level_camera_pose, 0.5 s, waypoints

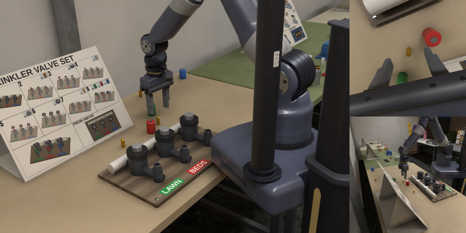R -83 577 1241, -1 100 0, -69 0 -73, 61. Base. Camera 646, -2 44 90, 100 5 0
R479644560499600500431500427061 B500500500

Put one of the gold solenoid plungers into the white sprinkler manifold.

R479647562500600501436500423028
